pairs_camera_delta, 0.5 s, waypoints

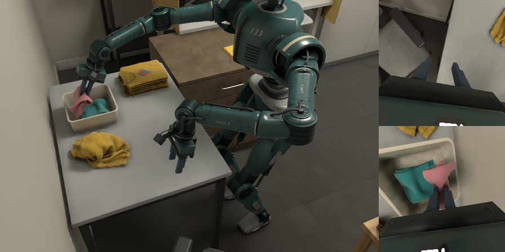R -441 -140 1417, -44 76 47, -81 -11 -58, 12. L -44 119 1089, -19 77 61, -37 -64 68, 51. Base. Camera 988, 0 -73 -68

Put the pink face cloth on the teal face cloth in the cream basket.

R: position x=+10 y=+23 z=+28 rotation rx=+0.9 ry=+1.2 rz=-1.6 grip=-6 | L: position x=+0 y=+0 z=+0 | base forward=+0 left=+0 turn_left=+0.0
